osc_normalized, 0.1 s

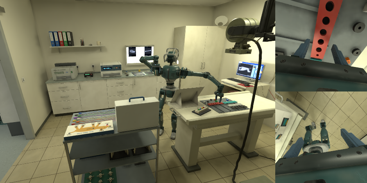R 319 -149 429, 0 0 -100, 0 -100 0, 110. L 191 724 70, 0 0 -100, -77 -64 0, 65. Base. Camera 2319 569 876, -84 -43 -34, -45 89 -1

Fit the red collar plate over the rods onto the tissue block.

[0.000, 0.000, 0.000, 0.000, 0.000, 0.000, -1.00, 0.002, -0.003, -0.062, 0.000, 0.000, 0.000, -0.18, 0.000, 0.000, 0.000]
